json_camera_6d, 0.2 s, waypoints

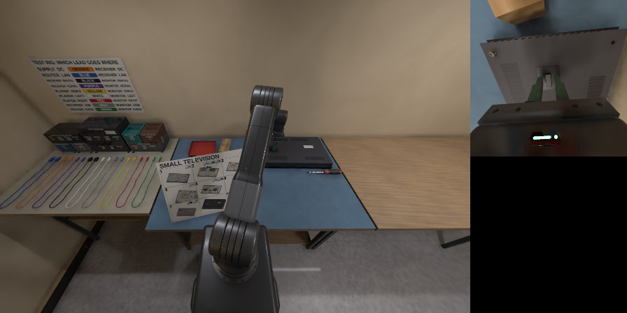R 252 -62 1028, 0 71 71, 2 -71 71, 23. Base. Head 0 45. Camera 757, 0 -71 -71
{"arm": {"position": [0.252, -0.062, 1.028], "rotation": [-1.000, -0.014, 0.014, 0.019, -0.709, 0.705], "gripper": 0.023}, "base": [0.000, 0.000, 0.000], "head": [0.001, 0.785]}

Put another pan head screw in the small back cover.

{"arm": {"position": [0.220, -0.112, 1.002], "rotation": [-0.989, -0.107, 0.105, 0.150, -0.701, 0.697], "gripper": 0.025}, "base": [0.000, 0.000, 0.000], "head": [0.001, 0.785]}
